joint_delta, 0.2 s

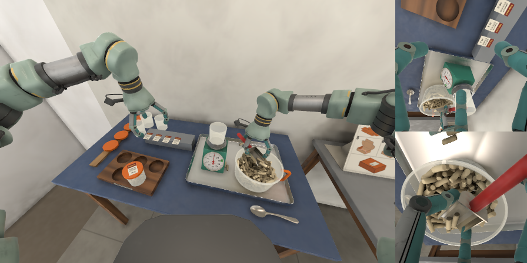R joints 108 40 -120 91 -92 86 -103, 513 -236 911, -11 11 -99, 50 -85 -15, 88, tips 0 -11 147, 67 40 145, -53 42 145. L joints 108 40 -87 102 -118 114 62, 514 179 1069, 16 -7 -98, 80 60 9, 96, tips 0 56 146, 48 -28 146, -49 -28 146. Torso joints 325. Base. Head 0 40. Camera 111 -1 1369, 76 0 -65, 0 -100 0

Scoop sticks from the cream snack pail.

R499424474339562636449485t500522486i499490502m505479502 L501500501502500500501501t500500500i500500500m500500500 B500500500 E500500
